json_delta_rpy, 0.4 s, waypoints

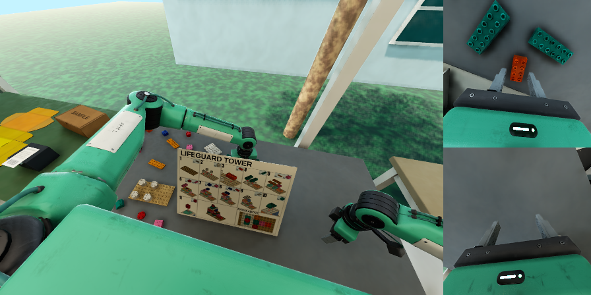R 362 -326 78, 0 -1 -100, -84 54 -1, 80. L 565 32 49, 0 0 -100, 33 -94 0, 48. Base. Head 15 48. Camera 131 19 671, 64 17 -74, 26 -97 0

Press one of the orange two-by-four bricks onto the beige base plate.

{"right": {"position": {"x": 0.0, "y": 0.2, "z": 0.0}, "rotation": {"roll": -0.1, "pitch": 0.0, "yaw": 0.0}}, "left": {"position": {"x": 0.6, "y": 0.1, "z": -26.8}, "rotation": {"roll": -0.2, "pitch": 0.0, "yaw": -0.9}}, "base": {"forward": -0.2, "left": 0.1, "turn_left": 0.0}, "head": {"pan": -0.1, "tilt": 0.0}}
